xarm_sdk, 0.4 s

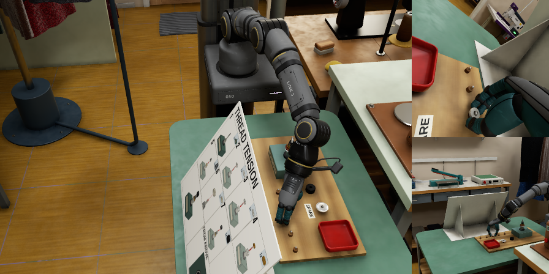R 691 18 27, 0 0 -100, 75 -66 0, 14, tips 13 25 104, 20 52 106, 6 52 105. Base. Camera 1277 -230 840, -74 7 -67, 11 99 -2
arm.set_servo_cartesian([691.3, 17.7, 26.6, -179.9, 0.0, 49.0])
arm.set_gripper_position(150)
arm.move_thumb(12.7, 25.4, 104.2)
arm.move_index(19.8, 52.5, 105.7)
arm.move_middle(5.6, 51.9, 105.4)
base.move(0.0, 0.0, 0.0)

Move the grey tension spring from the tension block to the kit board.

arm.set_servo_cartesian([691.6, 18.1, 48.2, -179.9, 0.0, 49.0])
arm.set_gripper_position(309)
arm.move_thumb(12.6, 17.7, 104.1)
arm.move_index(19.8, 61.7, 105.7)
arm.move_middle(5.6, 61.2, 105.3)
base.move(-0.1, 0.0, 0.0)
